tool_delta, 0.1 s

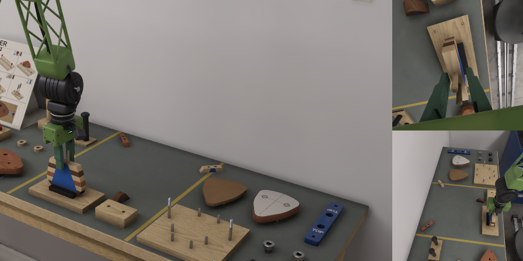R -333 785 1473, 0 100 0, -51 0 -86, 32. Base. Camera 883, 2 41 91, 100 -4 0

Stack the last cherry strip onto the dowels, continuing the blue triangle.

R500500494 B500500500
